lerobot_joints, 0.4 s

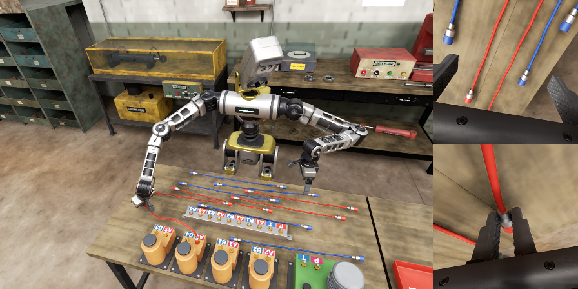R joints 74 40 -107 48 -103 77 -51, 501 -468 832, -18 -41 -90, 92 -39 0, 16. L joints 12 74 -14 135 78 -100 -31, 293 310 980, 0 0 -100, -98 -20 0, 110. Torso joints 469. Base. Camera 1146 200 1838, -74 -27 -62, -29 95 -6
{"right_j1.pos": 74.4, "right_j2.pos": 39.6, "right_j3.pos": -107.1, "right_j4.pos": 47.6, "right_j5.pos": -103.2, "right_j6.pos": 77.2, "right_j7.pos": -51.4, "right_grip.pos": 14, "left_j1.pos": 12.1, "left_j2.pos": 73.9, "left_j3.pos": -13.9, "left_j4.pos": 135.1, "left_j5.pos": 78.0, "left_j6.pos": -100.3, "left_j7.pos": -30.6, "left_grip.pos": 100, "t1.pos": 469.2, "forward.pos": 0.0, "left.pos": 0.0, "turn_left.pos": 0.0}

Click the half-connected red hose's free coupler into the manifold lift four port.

{"right_j1.pos": 75.9, "right_j2.pos": 58.9, "right_j3.pos": -94.1, "right_j4.pos": 70.7, "right_j5.pos": -86.0, "right_j6.pos": 68.6, "right_j7.pos": -57.5, "right_grip.pos": 0, "left_j1.pos": 12.1, "left_j2.pos": 73.9, "left_j3.pos": -13.9, "left_j4.pos": 135.1, "left_j5.pos": 78.0, "left_j6.pos": -100.3, "left_j7.pos": -30.6, "left_grip.pos": 100, "t1.pos": 469.2, "forward.pos": -0.1, "left.pos": -0.1, "turn_left.pos": 0.0}
